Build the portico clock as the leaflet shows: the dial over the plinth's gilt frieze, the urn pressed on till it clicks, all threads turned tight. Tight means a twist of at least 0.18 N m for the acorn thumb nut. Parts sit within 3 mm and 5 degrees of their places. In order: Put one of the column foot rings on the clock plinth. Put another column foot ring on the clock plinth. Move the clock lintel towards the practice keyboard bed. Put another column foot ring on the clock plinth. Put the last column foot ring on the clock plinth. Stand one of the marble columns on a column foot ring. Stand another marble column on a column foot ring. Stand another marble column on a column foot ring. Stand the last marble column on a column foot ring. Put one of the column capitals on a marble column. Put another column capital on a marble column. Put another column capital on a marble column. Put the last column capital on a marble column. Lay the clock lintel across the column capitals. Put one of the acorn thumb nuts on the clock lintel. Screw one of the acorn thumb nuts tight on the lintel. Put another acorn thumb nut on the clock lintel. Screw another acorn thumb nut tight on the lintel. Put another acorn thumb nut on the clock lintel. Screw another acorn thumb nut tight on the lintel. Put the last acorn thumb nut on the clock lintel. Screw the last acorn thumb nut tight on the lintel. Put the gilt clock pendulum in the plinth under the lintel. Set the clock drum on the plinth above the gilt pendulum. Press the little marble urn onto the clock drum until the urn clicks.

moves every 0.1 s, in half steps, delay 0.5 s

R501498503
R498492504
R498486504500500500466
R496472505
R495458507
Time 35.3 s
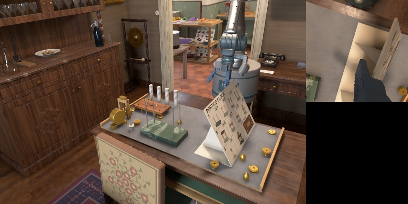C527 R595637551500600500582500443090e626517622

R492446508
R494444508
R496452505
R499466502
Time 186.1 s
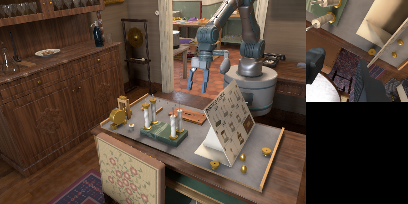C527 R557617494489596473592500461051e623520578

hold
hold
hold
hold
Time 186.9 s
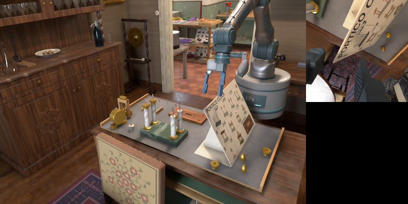C527 R568617487489596473592500461051e634520570

R557546483510548498500
R569558479510556498500
R574570479508562497500
R578572480505564498500
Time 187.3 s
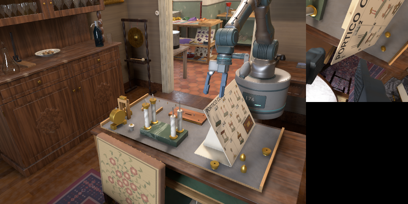C527 R571620485487596476588500453051e636521569

R579576481503566499500
R581578482502566501500
R580582484502568501500
R580584484499568502500
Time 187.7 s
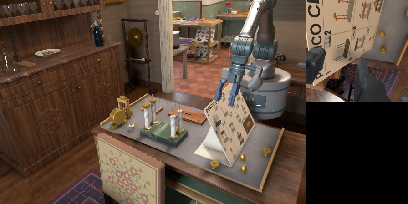C527 R584631481482598489564503423051e640524560

R580586484498568506500
R582586486497566507500
R580584490496564509500
R575580492496558509500
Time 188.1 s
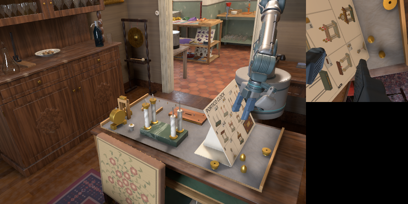C527 R600648477479598501522505403051e645531549

R563568494497548507500
R550556495497536507500
R531538498498524506500
R520522500498512504500
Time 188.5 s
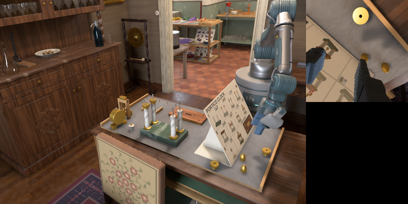C527 R617666474476597510475504403051e652542537

R507508503
hold
hold
hold
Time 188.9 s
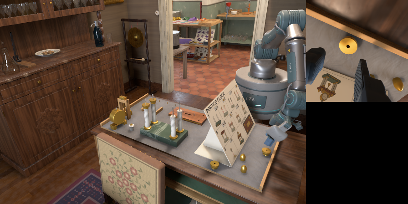C527 R628679472474595515450500414051e657551529

hold
hold
R497496503
hold
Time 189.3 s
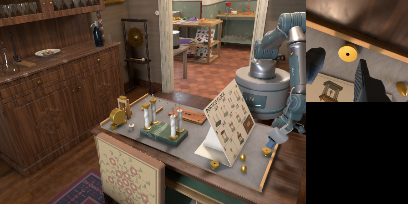C527 R629680472474595516448500414051e658552529

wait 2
R498502504500502500500
R498508506
R493518506
R491524507
R490530509
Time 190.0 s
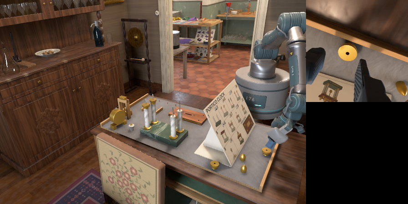C527 R628680472474595516448500414051e658551529

R490532509
R490532509
R492530508
R495524507
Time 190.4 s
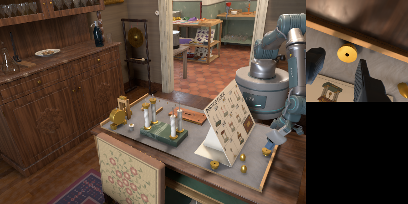C527 R627684473474595516447500415051e657554527

R497518507
R498512506
R500506504
R500502504
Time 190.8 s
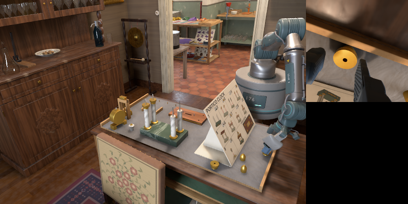C527 R625691474474595516447500415051e655558526

hold
R500498504
R501498503499500497460
R501498503499500497460
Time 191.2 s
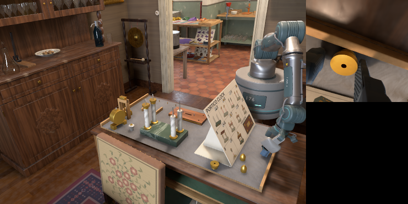C527 R625694474474595516447500415051e655560525

R499496502500500500460
R499496502500500500460
R501496503500500500490
R498498504500500500490
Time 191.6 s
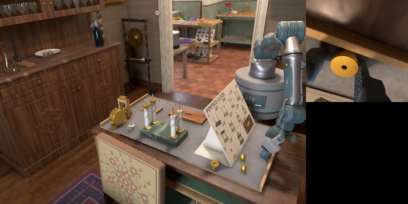C527 R625695475475595516447500415051e655560525

R498496504500500500490
hold
R501496503
hold
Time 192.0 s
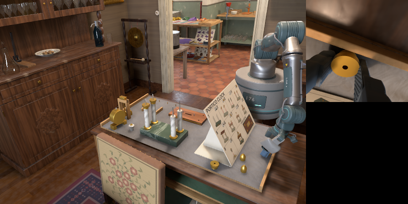C527 R625695475475596516447500415036e655560525

hold
hold
hold
R499492502
R498486504
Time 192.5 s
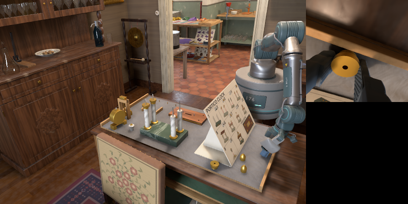C527 R625695475475596516447500415036e655560525

R497470503
R493454506
R485432509502500501500
R475416513503500499500
R460404518504502500500
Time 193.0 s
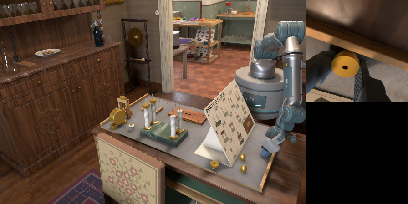C527 R625694475475596516447500415036e655559525

R447398523505502498500
R436398528505502498500
R431400530504502500500
R428404533506500500500
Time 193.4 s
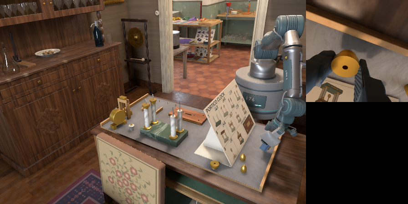C527 R622681476475595516448501415036e654551530

R425404534506500500500
R424406536
R424408538504502500500
R421412539
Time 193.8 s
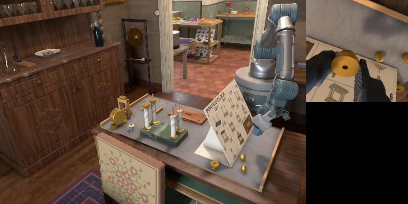C527 R610661481477595519446504416036e649540539

R416416541504500502500
R414424545
R412430546
R406442548499500502500
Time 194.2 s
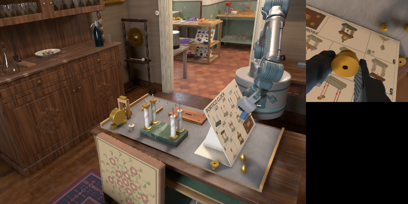C527 R595642487477595522446507416036e644533548

R399454549497498503500
R396468552495498502500
R395482554494500504500
R393502553492500503500
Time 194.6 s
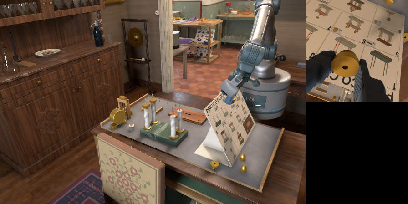C527 R577627496477594524446508416036e638529555

R395516549491500505500
R399528549491500505500
R409534547491498505500
R423534539492498503500
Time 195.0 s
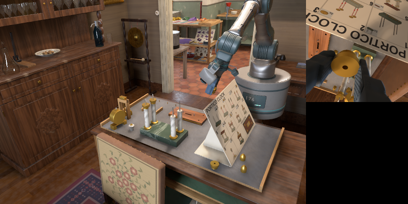C527 R556620506476595521447505415036e629528562

R439530533494500504500
R460520522497500503500
R478510512
R494502504499500502500
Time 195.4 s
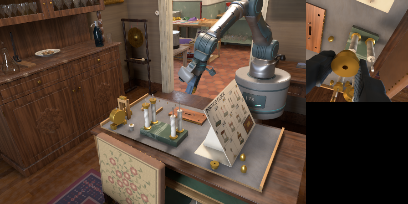C527 R534626516474595515447499415036e619532566

R502500501499500502500
hold
R504496502
hold
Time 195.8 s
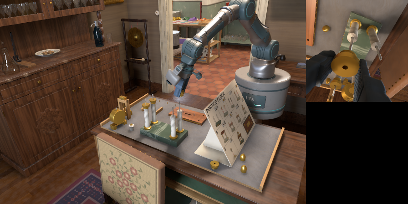C527 R524631521473596512447495415036e613536568

hold
R504496500
R507496499
hold
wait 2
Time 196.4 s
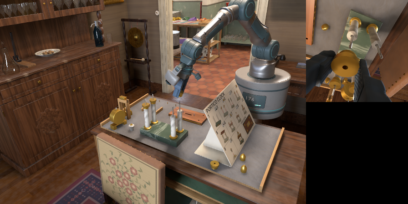C527 R524631521472595511447495415036e613536568

R504500502
R504506502
R504514500
R503520499498500499500
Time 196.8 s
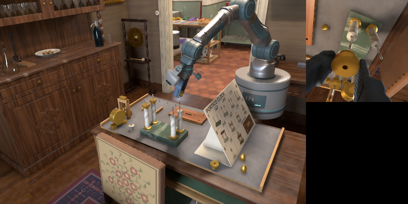C527 R524631521472595511447495415036e613536568

R503522499
R504524502
R504522502
R504522502
R502524501
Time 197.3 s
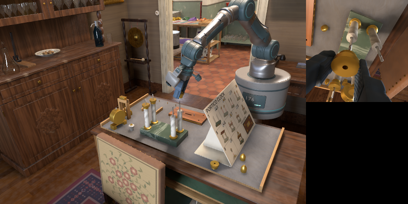C527 R524634521472595511447495415036e612537567

R504528502
R504530500
R504530500
R504530500
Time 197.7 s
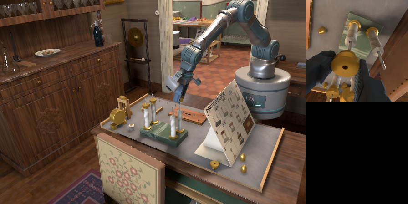C527 R524639521473596511448494415036e611539567

R504528502
R504522502
R504516502
R504508500
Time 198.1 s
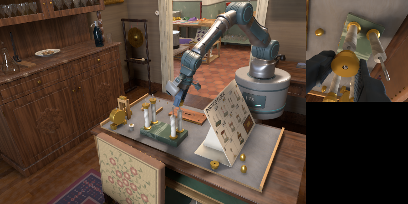C527 R524646521473596511447494415036e610541565

R504504500
hold
hold
hold
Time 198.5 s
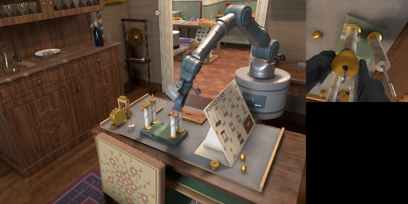C527 R524652521472596511448494415036e608543564

R504496502500500500510
hold
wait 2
R504498502
hold
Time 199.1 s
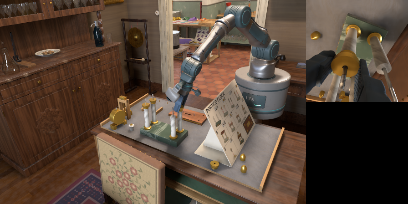C527 R524653521473596511448494415036e608544564

hold
hold
R504492502
R503484499
R506468496500496500500
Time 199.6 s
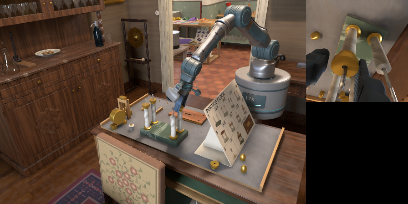C527 R524653520473596511448494415046e608544564

R510452487501494498500
R520434474504486495500
R531426457508476492500
R546422437510464491500
R556424422513456490500
